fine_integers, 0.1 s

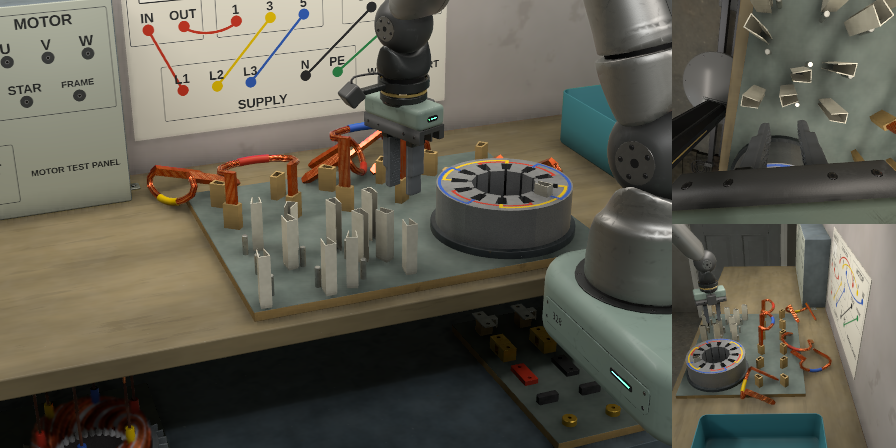R 203 -356 930, 0 0 -100, 36 -93 0, 31. Base. Camera 739 982 1532, -28 -86 -42, -95 32 -2
20331,-35614,93021,-30873,-5785,70,3111,0,0,0

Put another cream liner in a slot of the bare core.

24518,-36036,92121,-30985,-5248,-65,3111,2,0,0
